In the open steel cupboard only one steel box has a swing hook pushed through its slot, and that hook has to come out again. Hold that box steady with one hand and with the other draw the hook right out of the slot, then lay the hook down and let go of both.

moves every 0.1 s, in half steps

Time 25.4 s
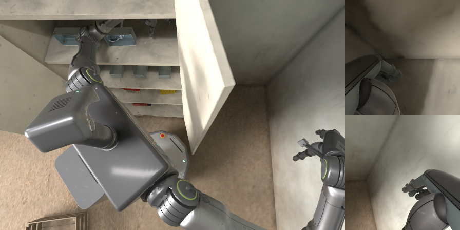C573 R610676266500600500577500564114t518487647i525624648m505625649r485625645l467623622e581670178 L465707440500600500423500436114t518513647i525376648m505376649r485375645l467377622e369694417

R497498497 L497498499
hold
Li501500500r500513501l500503501
Li502500500m501500500r500549492l502526508
Li503500500m502500500r502569465l507563495
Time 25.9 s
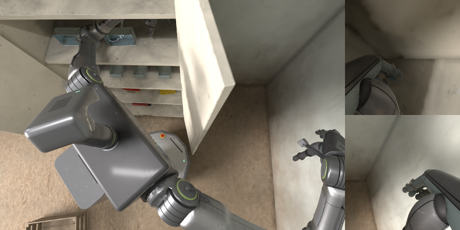C573 R610676266500600500577500564114t518487647i525624648m505625649r485625645l467623622e581669178 L465707440500600500423500436114t518513647i527376649m505376649r485413641l468396629e369694417

R499498498 Lm502500500r503556438l509570461
Lm502500500r503524447l506543446
Ll501510460
Lr500500493l500499485
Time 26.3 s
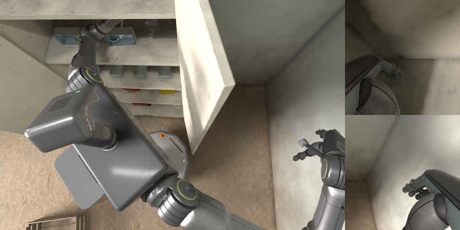C573 R610676266500600500577500564114t518487647i525624648m505625649r485625645l467623622e581670179 L465707440500600500423500436114t518513647i528376648m508376649r488452580l474455575e369694417

Li500501500r500500498l500499493
R497506497501500502500 L501498493503500497500t500497501i500506501m500504500
R493520499501502506500 L506494484506502493500t500493501i500509501m500507500
R488546497501504517500 L516490467512504488500t500490501i500510500m500510500
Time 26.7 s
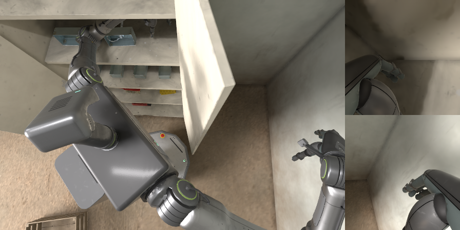C573 R609678267498600500577502564114t518487647i525624648m505625649r485625645l467623622e581670178 L466707439502600502423503436107t518507648i528385650m508381649r488452579l474454571e369694417

R483574496499506529500 L526484450519508479500t500490500i500510500m500510500
R480598493499506538500 L537478434521512469500t500490500i500510500m500510500
R475614493499508542500 L544468426518514462500t500490500i500510500m500510500
R473620492499510544500 L541472434510512457500t500489500i500510500m500511500
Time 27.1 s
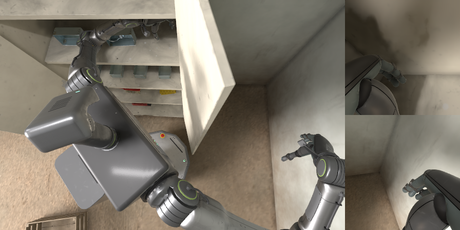C573 R605694266477597500577518561114t518487647i525624648m505625649r485625645l467623622e579679179 L473703429519597512421522442080t518494648i528398649m508395649r488452579l474454571e367699414

R469622494499510544500 L531482452500508454500t500489500i500510500m500511500
R466622493499510544500 L511496469495506452500t500490500i500511500m500511500
R464622492499510544500 L490506482493504453500t500490500i500505500m500506500
R463622490499512544500 L476504480491508454500t500497500i500504500m500505500
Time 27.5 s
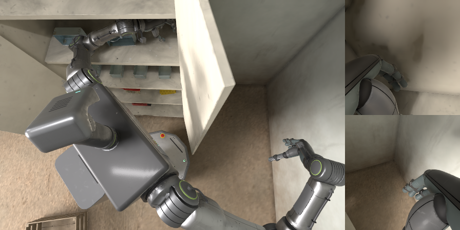C573 R599714265453588502574538556114t518487647i525624648m505625649r485625645l467623622e573693180 L476702424543590509428541444056t518481648i528409649m508406649r488452579l474454571e357700409

R462620488499514544500 L473496468485514456500t500498500m500504500
R461620486499514544500 L472488451482518458500t500501500m500501500
R461620484499514542500 L473486438478522459500t500490499i500505499m500504499r500500498l501499499
R458618483499516542500 L476492434474520461500t500499500i500500499m500501500r500500499l501500500
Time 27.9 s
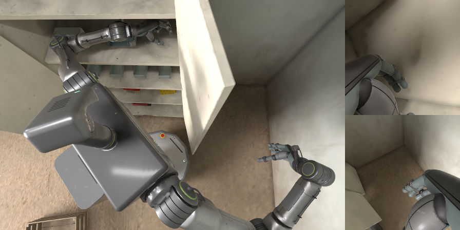C573 R592733263433574506566555551114t518487647i525624648m505625649r485625645l467623622e565706180 L473700416563578496433551447047t518476648i528413649m508411649r488452578l475453570e339690403

R453614483499516542500 L479502435469514463500t500496500i500501500m500502500
R452610484499518542500 L483510435465508465500t500502500i500497500m500499500r500500501l500500501
R451608482496518541500 L487518429463504466500
R451600482495518539500 L498520425468500466500i500499500
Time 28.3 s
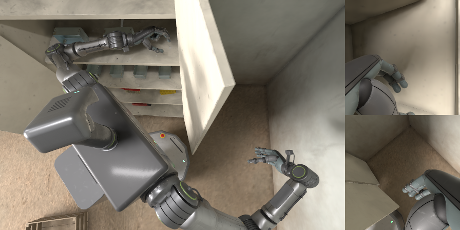C573 R585748261420558512557569545114t518487647i525624648m505625649r485625645l467623622e557717181 L472701406575564481439553441049t518477648i528411649m508410649r488452579l475454571e331694394

R453592483495516535500 L509518426475496467500
R456584484496516532500 L518512431482492469500
R453586483495516533500 L529500451493488468500
R449590483495516535500 L537492469504482468500
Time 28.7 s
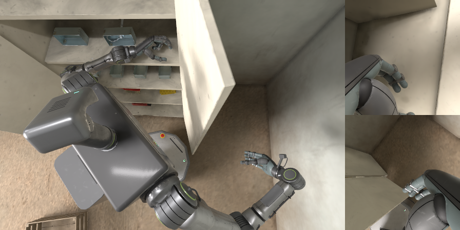C573 R576764259410539519544582538114t518487647i525624648m505625649r485625645l467623622e549725183 L475702394587544479454557432050t518478648i528411649m508410649r488452579l475454571e336719375

R445590483495516533500 L533488486510478472500
R448582485496516530500 L524492496514476477500
R456564489495512524500 L511496500513480484500
R468544492496510517500 L504500500509484490500
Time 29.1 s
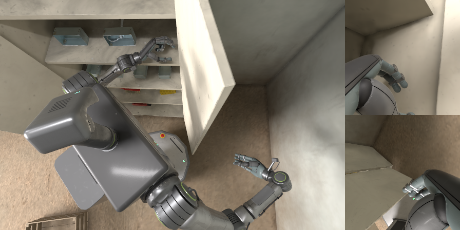C573 R568776257406524526532589533114t518487647i525624648m505625649r485625645l467623622e541732184 L480701394594534492470567432050t518478648i528411649m508410649r488452579l475454571e348737358

R480524493 L501502502
hold
hold
hold
R498498501
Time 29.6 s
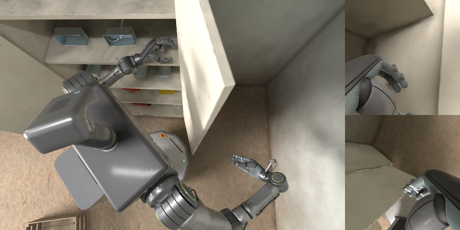C573 R567778257406522528530590531114t518487647i525624648m505625649r485625645l467623622e539733184 L480701394594533496473568432050t518478648i528411649m508410649r488452579l475454571e351740354

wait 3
R497496499 L495498498
L495496498
hold
hold
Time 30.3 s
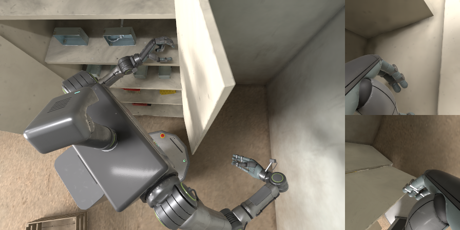C573 R566778257406522528530590531114t518487647i525624648m505625649r485625645l467623622e539733184 L480701394594533495473568432050t518478648i528411649m508410649r488452579l475454571e350739354

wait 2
L497498499502500499500
L495498498
L494498496506500498500
L494496492507500497500
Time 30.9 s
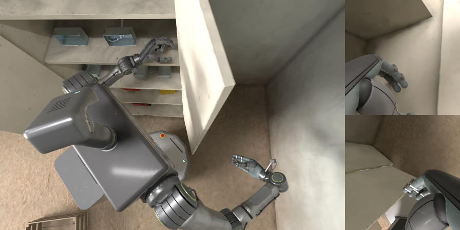C573 R566778257406522528530590531114t518487647i525624648m505625649r485625645l467623622e539733184 L480701394594533496473569433050t518478648i528411649m508410649r488452579l475454571e350739354

L493494490511502495500
L492492486514502496500
L489490485517502495500
L487486484521500493500
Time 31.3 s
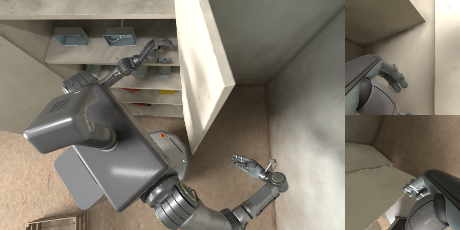C573 R566778257406522528530590531114t518487647i525624648m505625649r485625645l467623622e539733184 L479699392595530498475575439050t518478648i528411649m508410649r488452579l475454571e349740351

L483484486523498492500
L481482486524498490500
L477480486528496488500
L476478489529492487500
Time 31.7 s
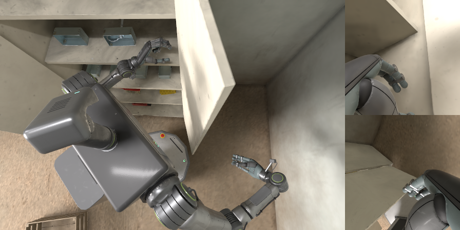C573 R566778257406522528530590531114t518487647i525624648m505625649r485625645l467623622e539733184 L476697390597525503480584450050t518478648i528411649m508410649r488452579l475454571e347740348

L471476493529488487500
L468476496529486485500
L464474498530482485500
L460474502530478485500
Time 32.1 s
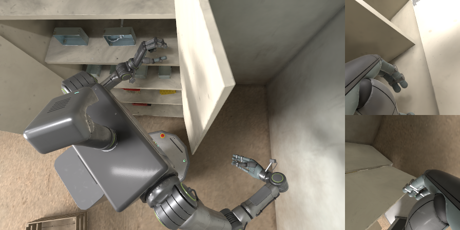C573 R566778257406522528530590531114t518487647i525624648m505625649r485625645l467623622e539733184 L472693389598517514489592462050t518478648i528411649m508410649r488452579l475454571e345739343

L456474508529474485500
L450474515527470486500
L448476520525464487500
L445480524523462488500
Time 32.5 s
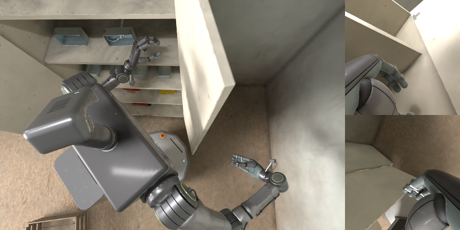C573 R566778257406522528530590531114t518487647i525624648m505625649r485625645l467623622e539733184 L465689392595507530501597476050t518478648i528411649m508410649r488452579l475454571e341738338

L444484526521458489500
L440488528519458489500
L439490531517456493500
L437494531513456494500
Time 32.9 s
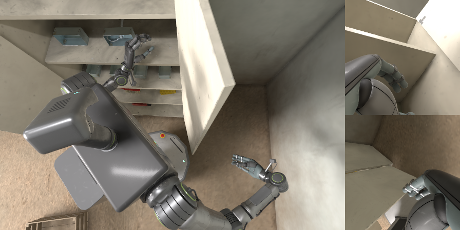C573 R566778257406522528530590531114t518487647i525624648m505625649r485625645l467623622e539733184 L455686398586497551510599489050t518478648i528411649m508410649r488452579l475454571e339738332

L439496531510456498500
L439500531508458499500
L442504527506460499500
L446506526504462500500
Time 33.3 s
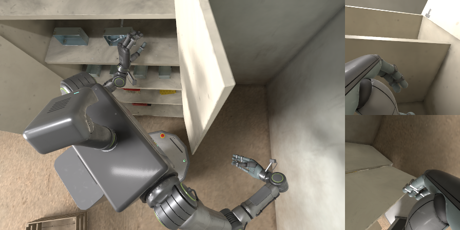C573 R566778257406522528530590531114t518487647i525624648m505625649r485625645l467623622e539733184 L445686404571493570513599497050t518478648i528411649m508410649r488452579l475454571e337737328

L450508521503466501500
L456508519501470502500
L461506517501474502500
L467506514501478502500
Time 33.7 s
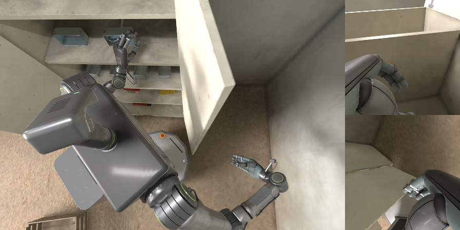C573 R566778257406522528530590531114t518487647i525624648m505625649r485625645l467623622e539733184 L437687408558493581512599500050t518478648i528411649m508410649r488452579l475454571e336736325

L475504508499484503500
L483504505498490501500
hold
L494500501
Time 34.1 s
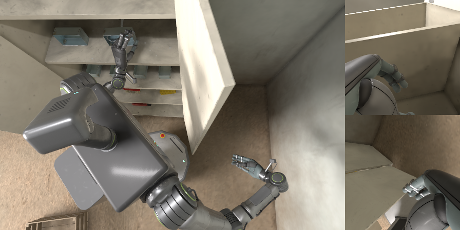C573 R566778257406522528530590531114t518487647i525624648m505625649r485625645l467623622e539733184 L434688409552494585511599500050t518478648i528411649m508410649r488452579l475454571e336736323

hold
hold
L489502500501494502500
L477508503499490503500
L459516505498480505500
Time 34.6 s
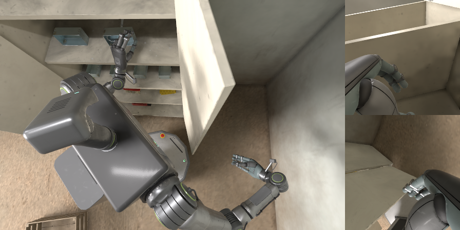C573 R566778257406522528530590531114t518487647i525624648m505625649r485625645l467623622e539733184 L433688409550494586511599500050t518478648i528411649m508410649r488452579l475454571e336736323

L440522506496472506500
L425526504495464509500
L418530501492460512500
L418528501490458513500
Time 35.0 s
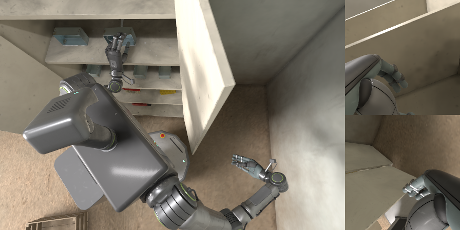C573 R566778257406522528530590531114t518487647i525624648m505625649r485625645l467623622e539733184 L420693411532500595505600499050t518478648i528411649m508410649r488452579l475454571e332733316

L419528504490458513500
R498498501 L433524516490462511500
L446522526491468510500
L465518530494476507500
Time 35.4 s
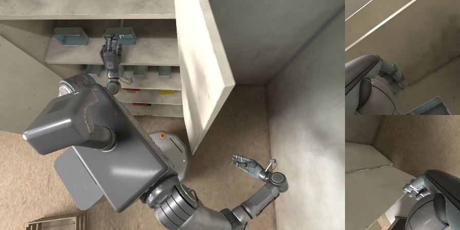C573 R566778257406522528530590531114t518487647i525624648m505625649r485625645l467623622e539733184 L408697414512506599499600494050t518478648i528411649m508410649r488452579l475454571e329730313

L477514527495482504500
hold
L494502507
L496498502500498500500
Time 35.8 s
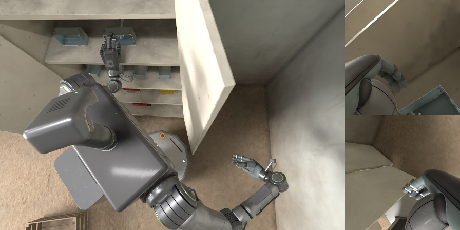C573 R566778257406522528530590531114t518487647i525624648m505625649r485625645l467623622e539733184 L406699417506508599499600492050t518478648i528411649m508410649r488452579l475454571e330731315

hold
hold
hold
L498500505t500497500i500503500m500503500
L498500512500498500500t500495500i500504500m500504500
